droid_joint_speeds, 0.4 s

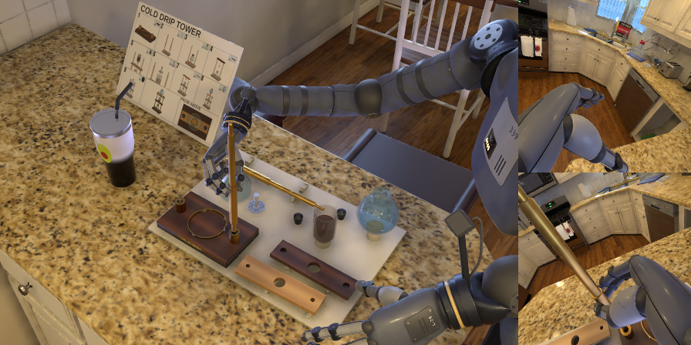R joints 43 24 -27 65 95 -68 2, 621 -99 207, -35 78 -51, 91 41 0, 13, tips 14 33 124, 23 61 125, 6 61 125, -10 43 56, -22 42 51. L joints 9 49 35 140 53 -92 85, 451 368 438, 63 -50 -59, -65 -76 -5, 96, tips 15 12 123, 21 -106 124, 4 -106 125, -13 -107 122, -28 -104 102. Torso joints 888. Base. Camera 552 806 1110, 1 -73 -69, -100 -1 0

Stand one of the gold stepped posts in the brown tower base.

[0.01, 0.00, -0.02, -0.02, -0.03, -0.01, 0.02, 1.00, 0.000, 0.000, 0.000, 0.000, 0.000, 0.000, 0.000, 0.000, 0.000, 0.000, 0.000, 0.000, 0.000, 0.000, 0.000, 0.00, 0.00, 0.00, 0.00, 0.00, 0.00, 0.00, 0.00, 0.000, 0.000, 0.000, 0.000, 0.000, 0.000, 0.000, 0.000, 0.000, 0.000, 0.000, 0.000, 0.000, 0.000, 0.000, 0.000, 0.000, 0.000, 0.000]
